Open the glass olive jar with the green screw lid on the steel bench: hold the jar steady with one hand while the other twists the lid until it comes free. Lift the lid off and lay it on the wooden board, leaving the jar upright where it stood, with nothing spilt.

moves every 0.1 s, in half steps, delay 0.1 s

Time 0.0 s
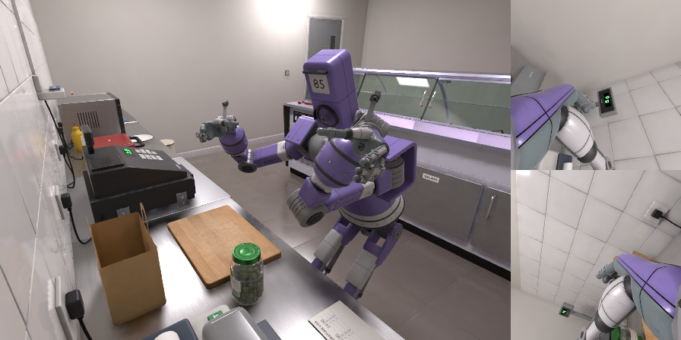C521 R470554486546483413413510452096t515488623i521606624m504606625r487607622e490620582 L539537377413486452457473586096t515512623i521394624m504394625r487393622e537603439

hold
R500496500 L500496500
R502484500e501482504 L502484500e494478513
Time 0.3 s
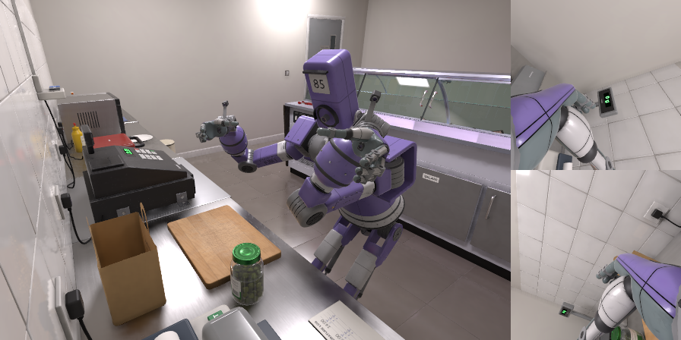C521 R470554486546483413413510452096t515488623i521606624m504606625r487607622e490620582 L539537377413486452457473586096t515512623i521394624m504394625r487393622e537603439

R502470502e503466508 L504470502e493460523
R502456502500500502500e503454508 L504456502500500502500e495448526
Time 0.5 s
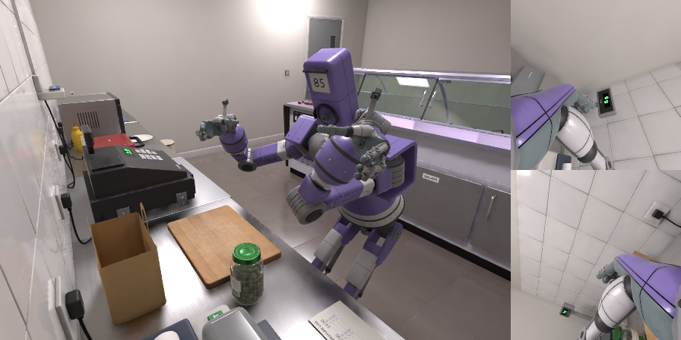C521 R471551486546482413413510452096t515488623i521606624m504606625r487607622e490618583 L540535377413486452457473586096t515512623i521394624m504394625r487393622e536601440

R502452500e501448504 L502450502e497444522
R502442500e500442502 L500442500e497436520
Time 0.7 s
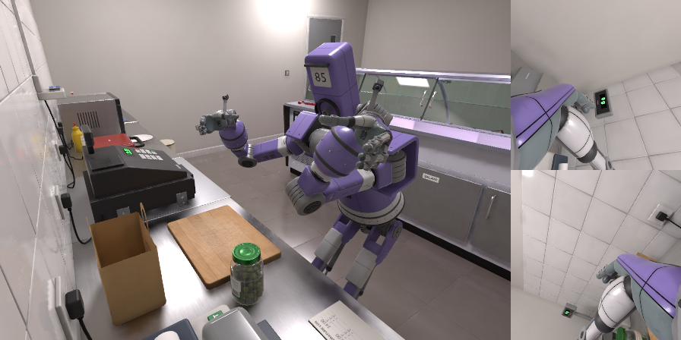C521 R471546486546483413413509452096t515488623i521606624m504606625r487607622e491613583 L540530377413485452457473586096t515512623i521394624m504394625r487393622e536596443

R502450502500500500500e502448502 L500452500500500500500e500446518
R502454502e504454502 L502454502e502452516
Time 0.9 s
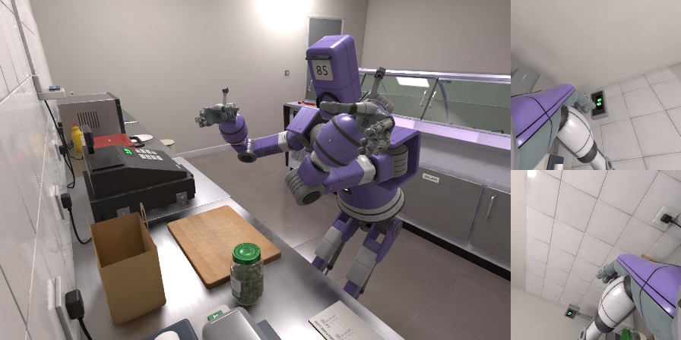C521 R471540487546483413413509452096t515488623i521606624m504606625r487607622e491607584 L540523378413485453457473586096t515512623i521394624m504394625r487393622e536588445

R500456500e506454503 L502456502e504454517
R500456500e508452503 L502458500e506452519
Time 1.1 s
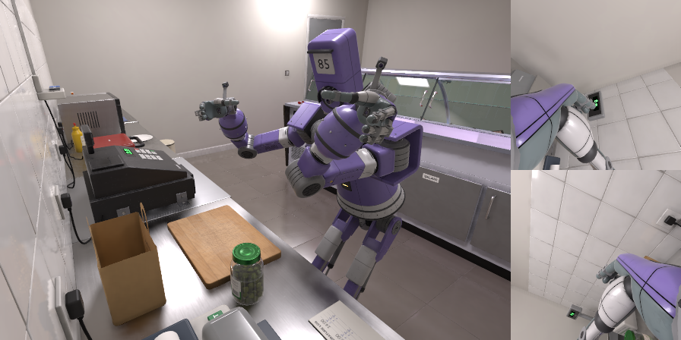C521 R471535487546483413413509452096t515488623i521606624m504606625r487607622e491602584 L540518378413485452457473586096t515512623i521394624m504394625r487393622e536583447

R502452500e510450503 L502452500e505448521
R502454500500500502500e510450503 L502452500500500500500e507450521
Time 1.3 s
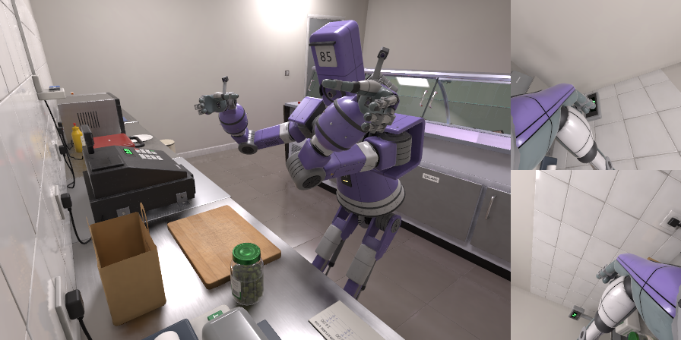C521 R471530487546483413413509452096t515488623i521606624m504606625r487607622e492596584 L541514378413485452457473586096t515512623i521394624m504394625r487393622e536577448

R500454500e512450504 L502454500e509450523
R500456500e512448504 L500456500e511452526
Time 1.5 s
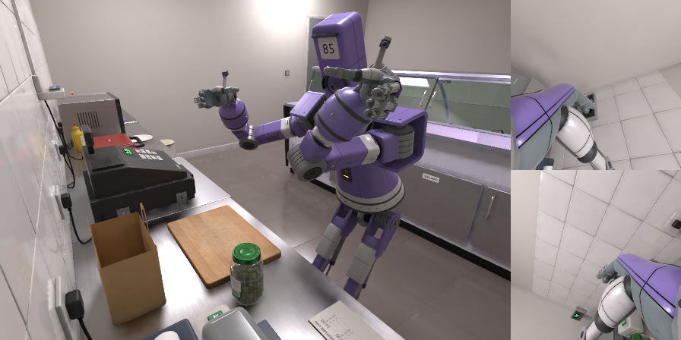C521 R472525487546483413413508452096t515488623i521606624m504606625r487607622e493591584 L541508378413485453457473586096t515512623i521394624m504394625r487393622e537572451

R500460500e514450504 L498460500e513454528
R498464500500500498500e516452504 L498464500e514456530
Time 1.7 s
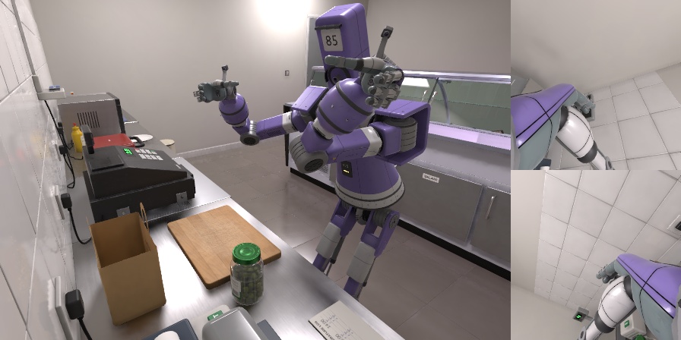C521 R472520487546483413413508452096t515488623i521606624m504606625r487607622e494585584 L541503378413485453457473586096t515512623i521394624m504394625r487393622e538566453

R496476498e520458505 L496476498e518464535
R495490495500500498500e518472504 L493490495500500498500e514478530
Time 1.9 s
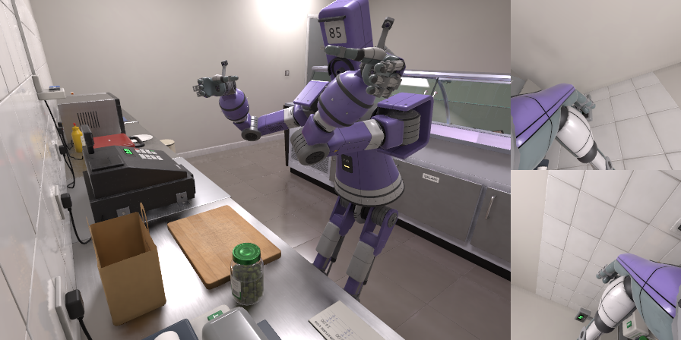C521 R471516487546482413413508452096t515488623i521606624m504606625r487607622e495580585 L541500378413485453457473586096t515512623i521394624m504394625r487393622e540561456

R493504495502502496500 L491506495e506494517
R494510497 L494508497502500498500e499502504
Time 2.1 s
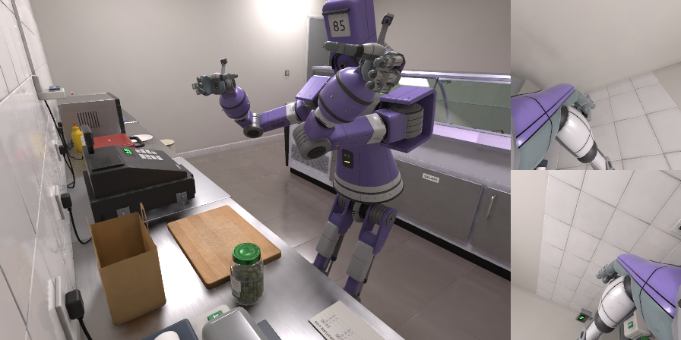C521 R471516486546482413413509452096t515488623i521606624m504606625r487607622e498576585 L540499377413486453457474586096t515512623i521394624m504394625r487393622e542558460

R500500500500500500500 L500498500
hold
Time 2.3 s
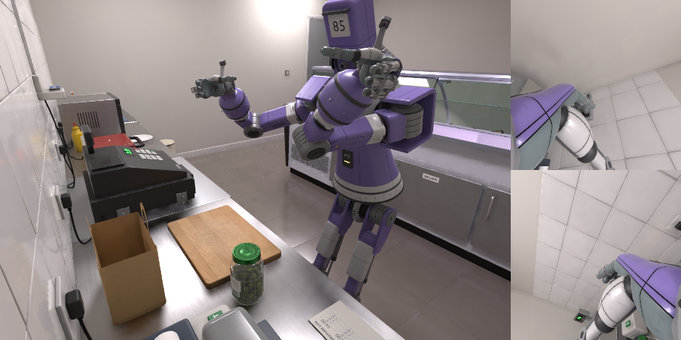C521 R470517486546483413413511452096t515488623i521606624m504606625r487607622e498577586 L539501377413486453457473586096t515512623i521394624m504394625r487393622e542559461

hold
R501508494505502507500 L489516511493498491500e507540495
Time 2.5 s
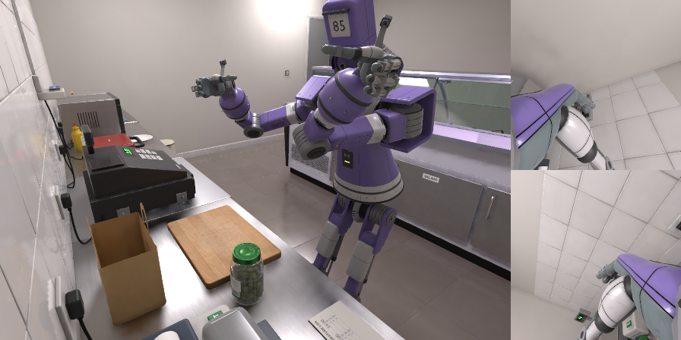C521 R470517486546482413413510452096t515488623i521606624m504606625r487607622e498577585 L539500377413486453457473586096t515512623i521394624m504394625r487393622e542559460

R500520486512504514500 L471540521486496482500e522586489
R501536474522508519500 L454568528476496471500e545636478
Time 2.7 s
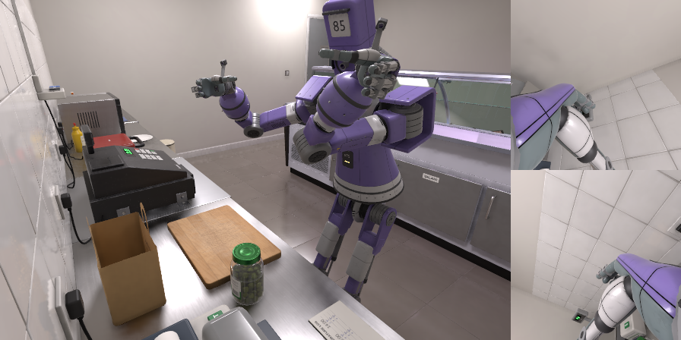C521 R470519485545486412412508453096t515488623i521606624m504606625r487607622e498576585 L537503378413489452455478587096t515512623i521394624m504394625r487393622e542562460

R504544466525510523500 L443582533465498461500e577658465
R505554460527510526500 L438596530457500454500e609662453
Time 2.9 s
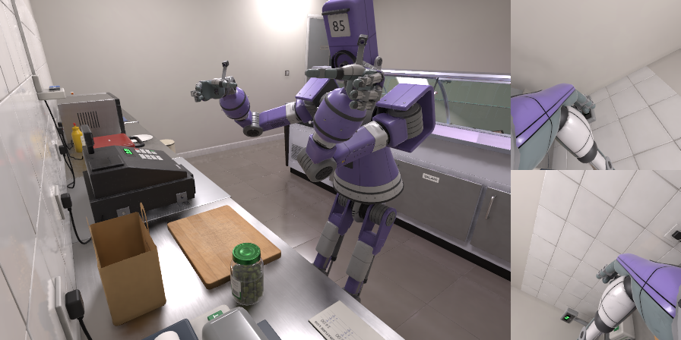C521 R470524482543498410410505457096t515488623i521606624m504606625r487607622e497575585 L532511382413495451451493587096t515512623i521394624m504394625r487393622e546575458

R505554458527510526500 L442590525453504454500e628634444
R506560456525508523500 L443594519452506451500e634610447
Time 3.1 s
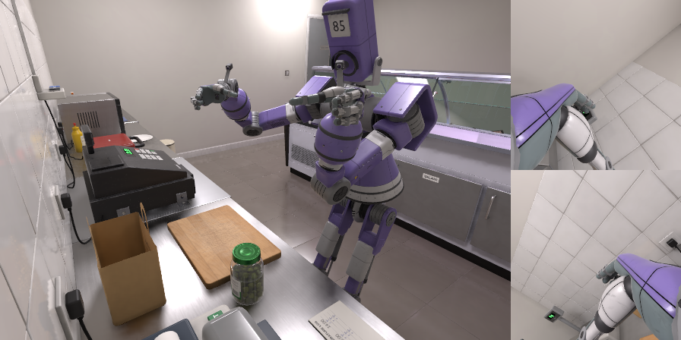C521 R471530477540510409408501460096t515488623i521606624m504606625r487607622e497575585 L526521385413502451452515586096t515512623i521394624m504394625r487393622e557593454

R508558457522508521500 L450586514453508456500e617576465
R508558457522506519500 L452582510451508455500e607556471
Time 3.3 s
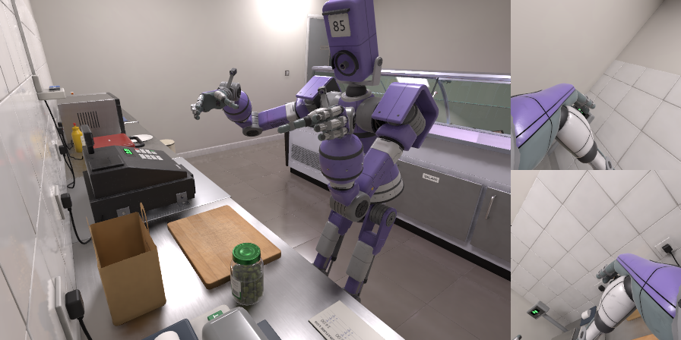C521 R471537473536522409407496463096t515488623i521606624m504606625r487607622e496574583 L520532386413510451458538583096t515512623i521394624m504394625r487393622e571605448

R508558457520506517500 L457580507451510455500
R508560457518506514500 L462576501453512456500
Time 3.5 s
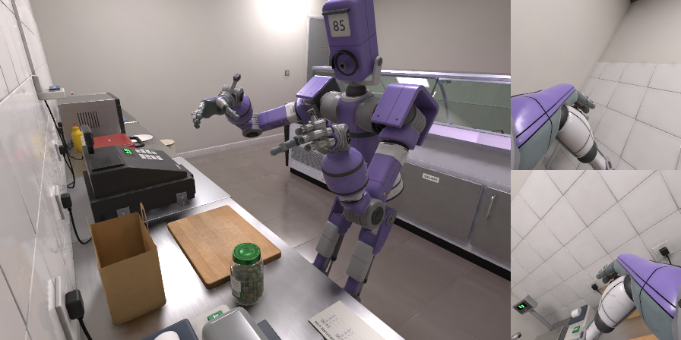C521 R472544468532531410407493464096t515488623i521606624m504606625r487607622e495575580 L515541387414516451468558575096t515512623i521394624m504394625r487393622e583611446

R510562455516504514500 L464572499453514454500
R510562455515502512500 L466568500453516454500
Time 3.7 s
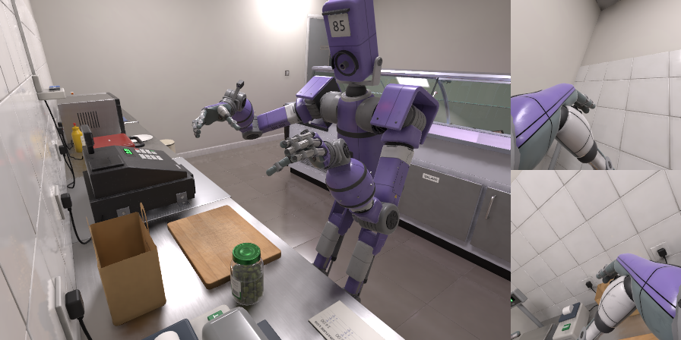C521 R473551463528538412407490466096t515488623i521606624m504606625r487607622e495577577 L511549388415522452483574565096t515512623i521394624m504394625r487393622e592614442

R508560455511502509500 L470564498455518454500e582474430
R510560455511502507500 L470560496457520454500e579456419
